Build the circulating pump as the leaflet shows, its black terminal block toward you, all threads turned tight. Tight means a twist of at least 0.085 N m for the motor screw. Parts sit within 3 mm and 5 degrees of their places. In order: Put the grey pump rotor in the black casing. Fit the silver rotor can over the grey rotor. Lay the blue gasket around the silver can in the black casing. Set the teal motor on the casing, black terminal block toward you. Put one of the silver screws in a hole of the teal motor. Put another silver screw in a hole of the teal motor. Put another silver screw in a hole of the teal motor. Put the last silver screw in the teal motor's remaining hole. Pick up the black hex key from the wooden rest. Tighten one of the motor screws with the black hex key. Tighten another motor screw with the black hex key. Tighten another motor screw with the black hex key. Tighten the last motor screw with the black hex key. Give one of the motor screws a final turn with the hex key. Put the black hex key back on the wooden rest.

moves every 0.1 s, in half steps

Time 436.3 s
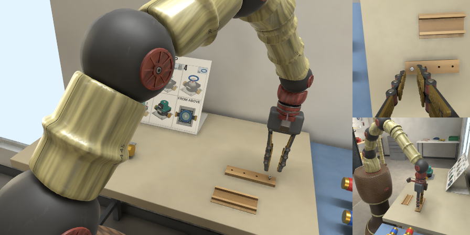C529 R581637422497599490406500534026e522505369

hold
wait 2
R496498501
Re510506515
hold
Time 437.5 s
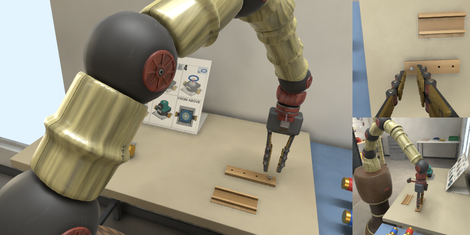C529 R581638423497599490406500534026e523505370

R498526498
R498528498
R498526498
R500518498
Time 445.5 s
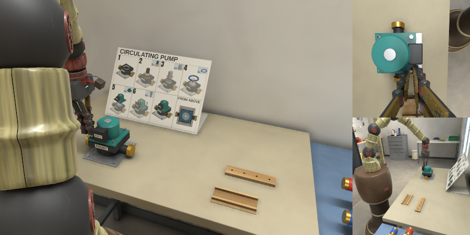C529 R432627452510599497468500405008e444489376

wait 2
R499506496
R499504496
R501500496
R503498495
R505500493
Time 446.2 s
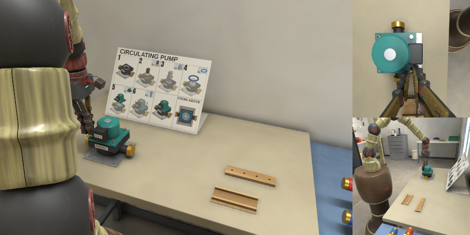C529 R432627452510599497468500405008e444489376

R505502493
R505506493
R503508494
hold
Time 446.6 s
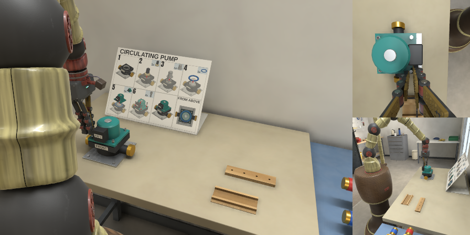C529 R433627451510599497468500405008e444488376

hold
R503506495
R503504494
R501500494
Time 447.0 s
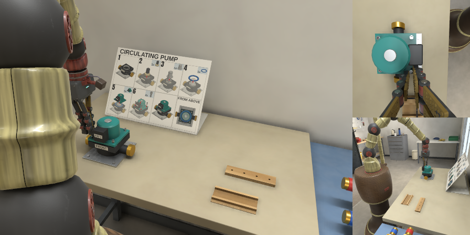C529 R433627451510599497468500405008e444488376

R501498494
R499500494
R497502494
R497502496
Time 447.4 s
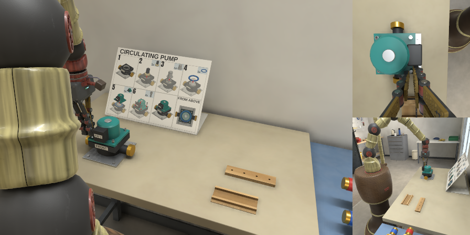C529 R432628451510599497468500405008e444489376

R499502496
hold
hold
Re496502517
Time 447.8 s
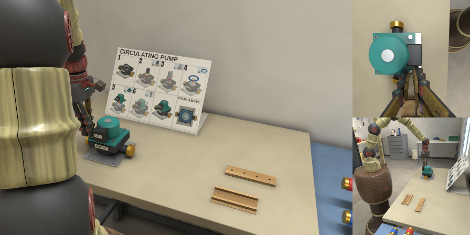C529 R432629451510599497468500405008e444489376

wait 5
R501496496
hold
hold
R501498496
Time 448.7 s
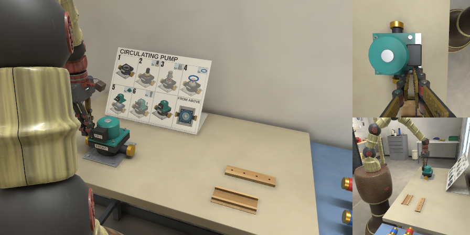C529 R432629451510599497468500405008e444488377

R501502496
R502504498
R500504498
hold
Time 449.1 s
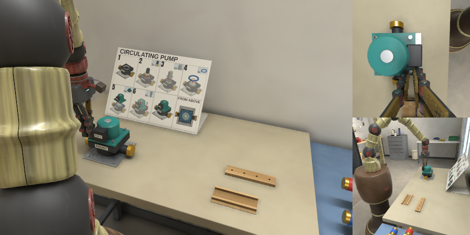C529 R433630451510599497468500405008e444489377

hold
hold
R499496496500500500510
R499496496500500500507
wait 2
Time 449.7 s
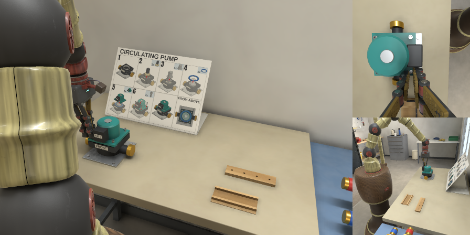C529 R433630451510599497468500405009e444489377

hold
hold
hold
hold
R499490496
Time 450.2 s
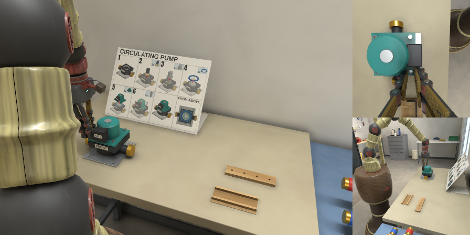C529 R433630451510599497468500405015e444489377

R499484496
R500472498
R502464498
R500454498
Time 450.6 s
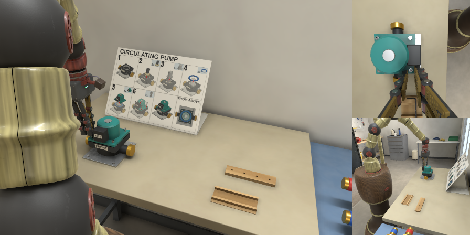C529 R432626451510599497468500405015e444487375

R495452497500500502525
R480458501503500508500
R461472507504500514500
R435494513507502521500
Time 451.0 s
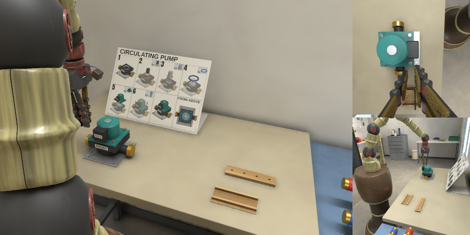C529 R430619451507600498468500405015e445484372

R414518520510502529500
R400540522511502535500
R398554524511500537500
R408558521513502535500
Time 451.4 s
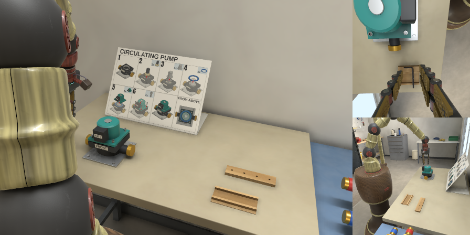C529 R410626456484599505467499406040e442488375

R422552519512502531500
R443538512509502523500
R462524505506500515500
R482510500
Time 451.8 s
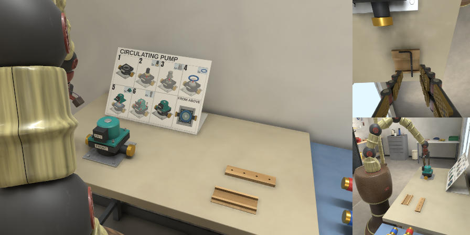C529 R398634460470595510466500406040e439494380

R494500499503500504500
hold
hold
R500502498500500500482
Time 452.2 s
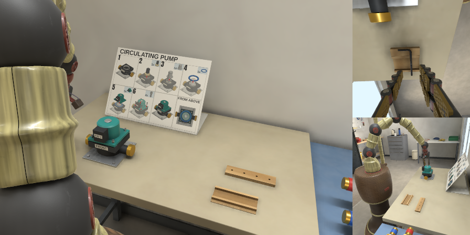C529 R396635460468594512466500406040e439495380

R496508499
R492520499
R490528499
R490536499
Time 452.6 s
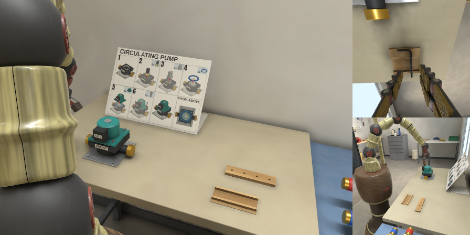C529 R395638460468594511466500406040e438497382

R492534499
R494528499
R497522496
R499514496
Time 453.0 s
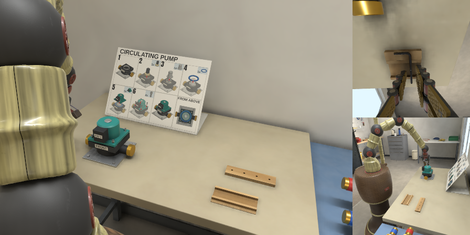C529 R394646461468594511466500406022e436502385

R502506498
hold
hold
R502500498500500500478
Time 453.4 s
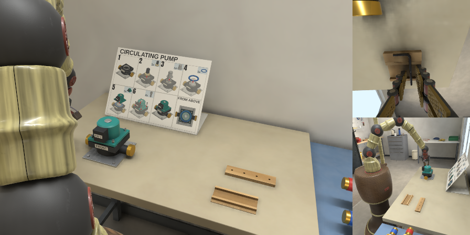C529 R394647461468594511466500406022e436502386

hold
hold
hold
hold
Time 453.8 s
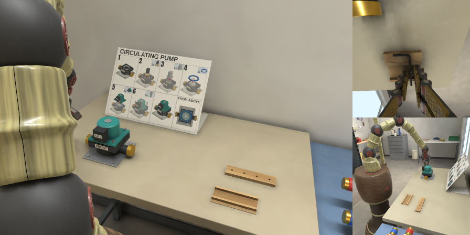C529 R394647461468594511466499406009e436503386

hold
R500496498
hold
hold
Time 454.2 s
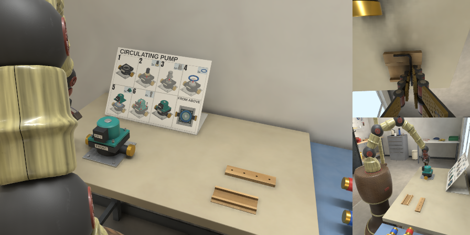C529 R394647461468594511466499406005e436503386

hold
R499490496
R499484496
R501474496
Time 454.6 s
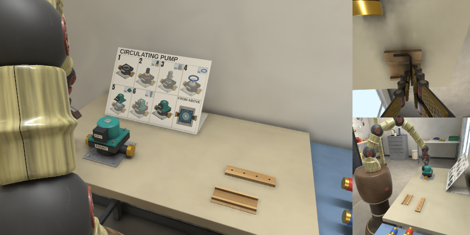C529 R394646461468594511466500406005e436502385

R503466495500498498500
R505456495497496490500
R509452493493492481500
R515450492490490469500
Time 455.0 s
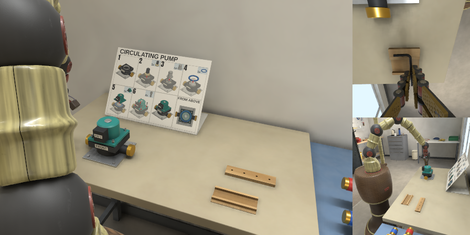C529 R395638460475597508469500405005e436497383

R523452489489486461500
R531454488488484453500
R538456485489484449500
R542456484491484447500
